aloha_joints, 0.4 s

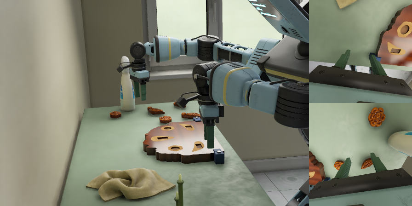R joints -21 108 51 57 102 -90 -22, 483 -683 103, 0 1 -100, 7 -100 -1, 59. L joints 130 7 -85 88 95 -95 59, 492 -37 108, -1 -1 -100, -37 -93 1, 60. Torso joints 278. Base. Camera 1078 1024 568, -35 -90 -27, -93 37 -5
[2.265, 0.120, -1.485, 1.530, 1.660, -1.663, 1.037, 0.55, -0.370, 1.886, 0.887, 1.002, 1.785, -1.567, -0.383, 0.54, 0.278, 0.000, 0.000, 0.000]

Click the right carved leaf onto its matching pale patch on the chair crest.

[2.266, 0.120, -1.485, 1.530, 1.660, -1.663, 1.037, 0.55, -0.257, 1.777, 0.847, 1.102, 1.709, -1.607, 0.207, 0.54, 0.278, 0.000, 0.000, 0.000]
